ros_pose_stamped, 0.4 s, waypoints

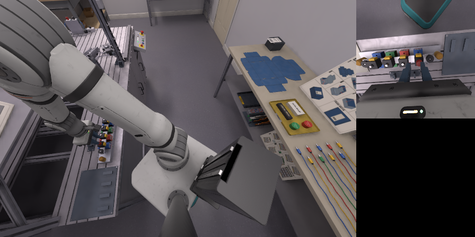R 437 173 122, 0 0 -100, -68 74 0, 25. Base. Camera -40 97 734, 28 -40 -87, -82 -57 0
pose: {position: {x: 0.4369, y: 0.1734, z: 0.1225}, orientation: {x: -0.364, y: 0.931, z: 0.001, w: 0.002}}
gripper: {position: 0.0250}
base: {forward: 0.0000, left: 0.0000, turn_left: 0.000}

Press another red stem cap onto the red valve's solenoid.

pose: {position: {x: 0.5262, y: 0.0371, z: 0.1117}, orientation: {x: -0.364, y: 0.931, z: 0.002, w: 0.001}}
base: {forward: -0.0002, left: 0.0000, turn_left: 0.000}
